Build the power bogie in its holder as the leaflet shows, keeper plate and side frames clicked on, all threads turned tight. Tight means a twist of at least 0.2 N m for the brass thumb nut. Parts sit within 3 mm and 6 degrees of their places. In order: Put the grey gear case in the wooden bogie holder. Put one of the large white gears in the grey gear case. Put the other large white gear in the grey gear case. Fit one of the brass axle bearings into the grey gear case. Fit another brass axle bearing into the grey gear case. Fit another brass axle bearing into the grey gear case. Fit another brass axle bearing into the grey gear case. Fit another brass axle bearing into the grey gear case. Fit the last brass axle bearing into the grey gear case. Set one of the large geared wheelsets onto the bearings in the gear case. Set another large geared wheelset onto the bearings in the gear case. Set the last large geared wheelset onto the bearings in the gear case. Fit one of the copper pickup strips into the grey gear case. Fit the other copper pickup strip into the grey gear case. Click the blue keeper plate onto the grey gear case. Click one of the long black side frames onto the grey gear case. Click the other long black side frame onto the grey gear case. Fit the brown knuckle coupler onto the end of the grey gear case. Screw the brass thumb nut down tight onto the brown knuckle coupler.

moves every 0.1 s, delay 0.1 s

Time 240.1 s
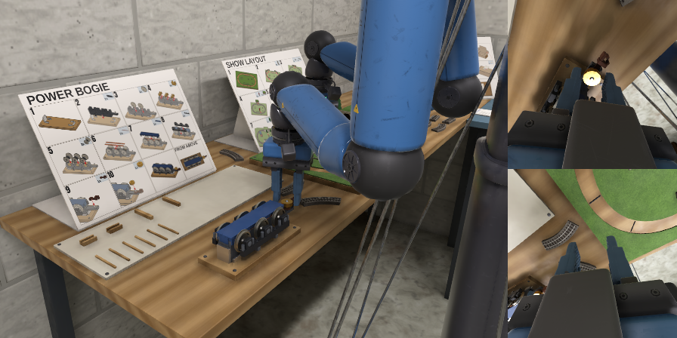C521 R543586519500600500589500546040e605545471 L521600461500600500600500492032e544548384

L500500500500448500500
L500500500500448500500
L500500500500448500500
L500500500500448500500
L500500500500447500500
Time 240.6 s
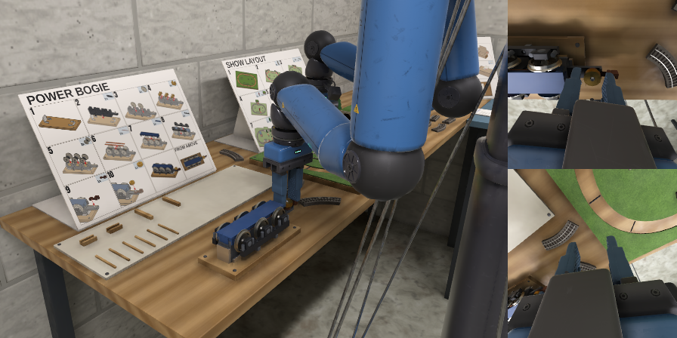C521 R543586519500600500589500546040e605545471 L521600461500600500569500573032e544548384

L500499500500448500500
L500499500500448500500
L500500500500448500500
L500500500500448500500
L500500500500448500500
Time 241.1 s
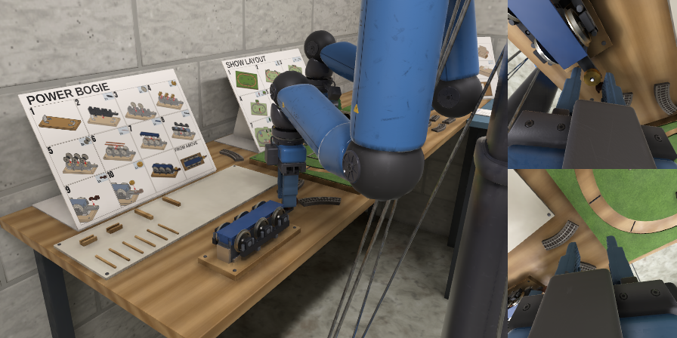C521 R543586519500600500589500546040e605545471 L521600461500600500476500597032e544548384

L500500500500448500500
L500500500500448500500
L500499500500449500500
L500499500500454500500
L500500500500462500485
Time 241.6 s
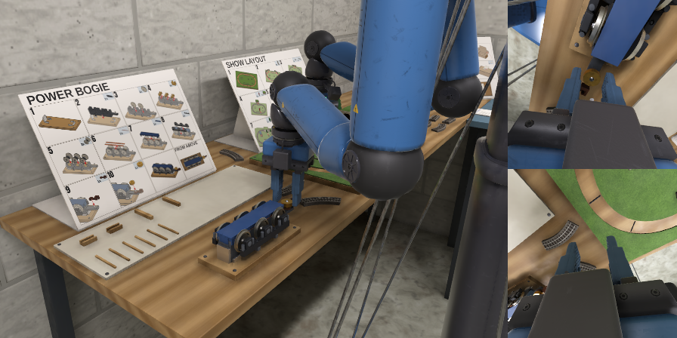C521 R543586519500600500589500546040e605545471 L521600461500600500406500533032e544548385

L500500500500478500500
hold
L500500500500499500500
hold
hold
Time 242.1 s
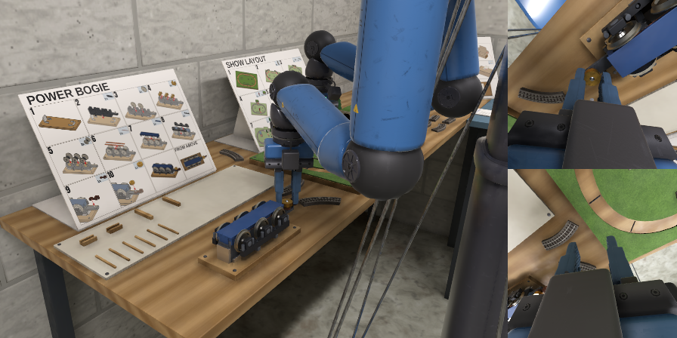C521 R543586519500600500589500546040e605545471 L521600461500600500400500497023e544548385

L500500500500503500500
L500500500500516500490
L500500500501531500500
L500500500501543500500
L500500500500550500500
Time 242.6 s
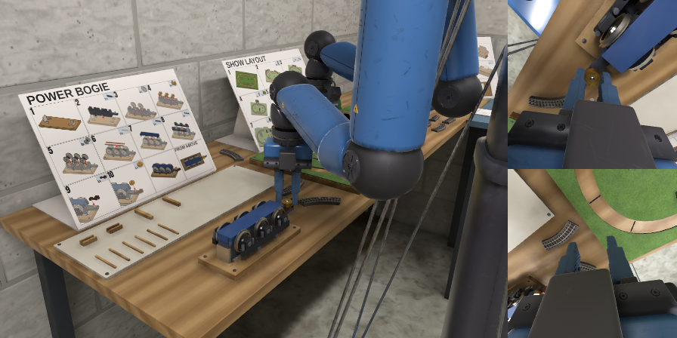C521 R543586519500600500589500546040e605545471 L521600461500600500404500530022e544548384

L500500500500552500500
L500500500500552500500
L500500500500552500500
L500500500500553500500
L500500500500553500500
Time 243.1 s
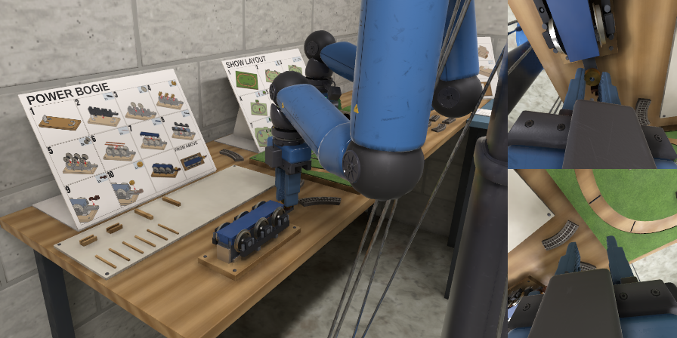C521 R543586519500600500589500546040e605545471 L521600461500600500472500596022e544548384

L500500500500553500500
L500500500500552500500
L500500500500552500500
L500500500500553500500
L500500500500553500500
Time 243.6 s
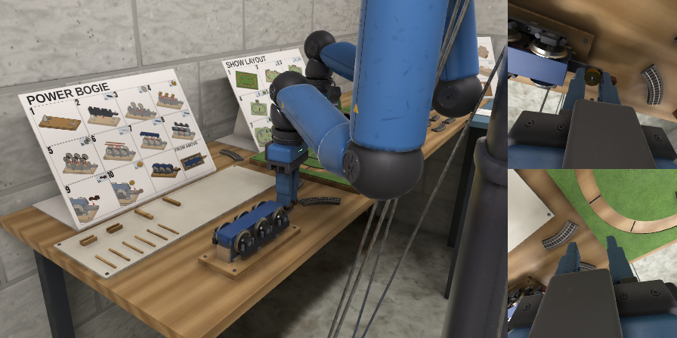C521 R543586519500600500589500546040e605545471 L521600461500600500558500581022e544548385

L500500500500552500500
L500500500500551500500
L500500500500546500500
L500500500500539500510
L500500500500523500500
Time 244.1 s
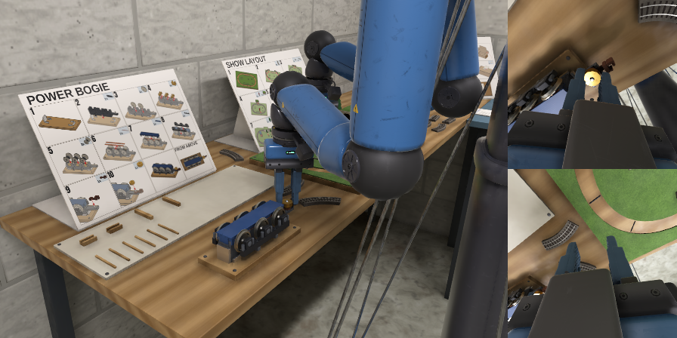C521 R543586519500600500589500546040e605545471 L521600461500600500600500491022e544548385

hold
hold
hold
L500502499
L500505499
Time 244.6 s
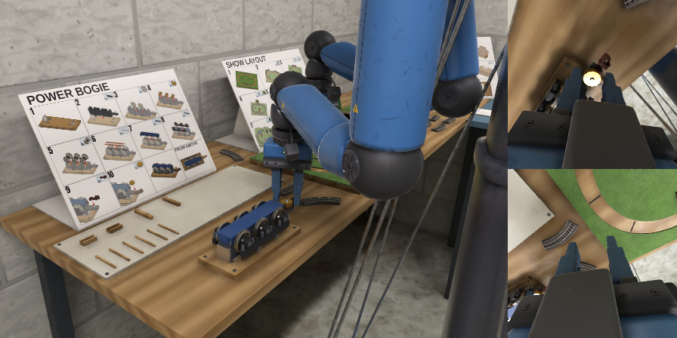C521 R543586519500600500589500546040e605545471 L521601461500600500598500479032e544548385

L500504500
hold
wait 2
L500500500500500500468
hold
hold
